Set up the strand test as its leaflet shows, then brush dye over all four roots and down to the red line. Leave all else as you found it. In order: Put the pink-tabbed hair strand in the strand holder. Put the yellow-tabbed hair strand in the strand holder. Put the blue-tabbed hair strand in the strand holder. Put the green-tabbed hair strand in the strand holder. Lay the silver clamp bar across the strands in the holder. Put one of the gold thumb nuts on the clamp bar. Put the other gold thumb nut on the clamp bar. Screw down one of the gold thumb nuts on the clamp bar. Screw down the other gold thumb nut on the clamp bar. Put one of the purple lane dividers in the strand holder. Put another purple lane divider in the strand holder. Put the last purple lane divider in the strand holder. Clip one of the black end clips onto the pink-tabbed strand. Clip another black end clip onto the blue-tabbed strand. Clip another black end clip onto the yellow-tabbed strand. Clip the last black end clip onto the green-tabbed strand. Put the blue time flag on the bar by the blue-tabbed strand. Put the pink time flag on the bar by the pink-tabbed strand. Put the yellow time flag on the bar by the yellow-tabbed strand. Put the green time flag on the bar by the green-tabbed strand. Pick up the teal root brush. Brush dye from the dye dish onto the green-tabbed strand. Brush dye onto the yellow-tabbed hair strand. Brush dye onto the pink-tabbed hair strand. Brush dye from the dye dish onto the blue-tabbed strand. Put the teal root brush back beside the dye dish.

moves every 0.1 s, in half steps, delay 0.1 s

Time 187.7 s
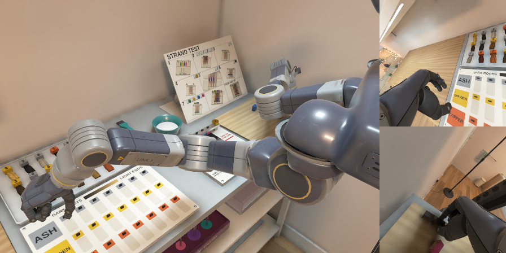C534 R618665510505600505572500430004t515532625i516558626m506543574r490540566l478539559e568613453 L431634358501600500600499498036t516479624i524428626m506428625r490460566l478461560e509619395

Rt502517494i503484493
Rm500500497r500500497l501500497
R502496500t502517495i503484494m500500497r500500497
R502480498m500500497l501500498
R500460496500496500500m500500497r500500497l500500498
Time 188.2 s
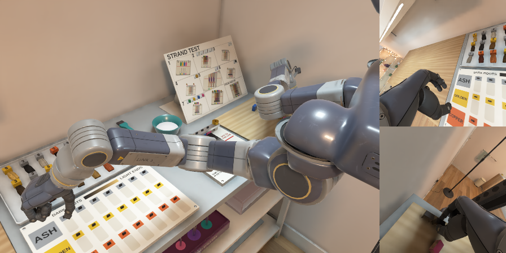C534 R618664510505600505572500430002t515533624i517557625m506544570r490540562l479539556e567612453 L431634358501600500600499498036t516479624i524428626m506428625r490460566l478461560e509619395

R492446490500486500500e481482481
R481444481500474500500m500500497r500501497l500500498e474486461
R467464469500456500500e471504429
R456486462500442500500m500500497r500501498l500501498e471516401
R452498458500436498500e479524387
